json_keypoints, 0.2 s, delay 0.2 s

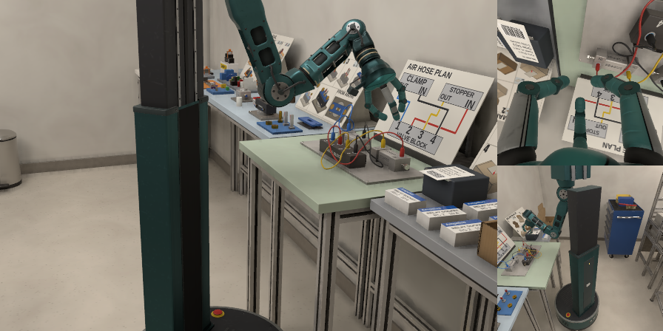R 471 196 193, 41 23 -88, -43 90 3, 40, tips 0 -28 152, 25 14 152, -25 14 153. Base. Camera 760 -1366 535, -40 86 -31, 91 43 1
{"arm": {"points": [421.5, 168.8, 298.4, 484.2, 169.0, 191.8, 458.4, 223.3, 193.7], "thumb": [0.0, -28.2, 152.1], "index": [24.7, 14.2, 152.1], "middle": [-24.7, 14.3, 152.8]}, "base": [0.0, 0.0, 0.000]}

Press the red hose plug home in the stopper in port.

{"arm": {"points": [412.2, 159.3, 302.0, 478.8, 160.3, 197.8, 452.6, 214.7, 199.0], "index": [24.7, 14.4, 152.5], "middle": [-24.8, 13.8, 152.9]}, "base": [0.1, 0.0, 0.000]}
